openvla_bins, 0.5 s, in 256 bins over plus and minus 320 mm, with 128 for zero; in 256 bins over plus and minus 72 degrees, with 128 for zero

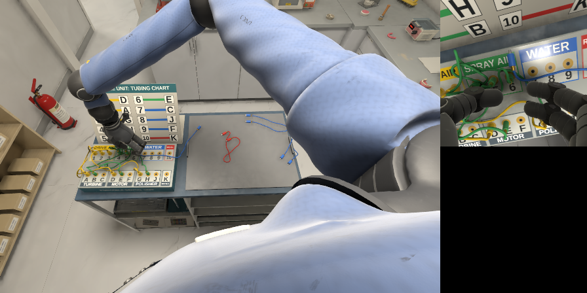R -390 14 910, 0 53 85, 96 23 -14, 29, tips 0 -26 159, 15 26 160, -15 26 160. Base. Head -25 58. Camera 901, 0 -52 -85

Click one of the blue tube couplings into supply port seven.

129 115 135 128 116 108 34 128 128 128 128 127 128 128 128 128 128 128 128 128 128
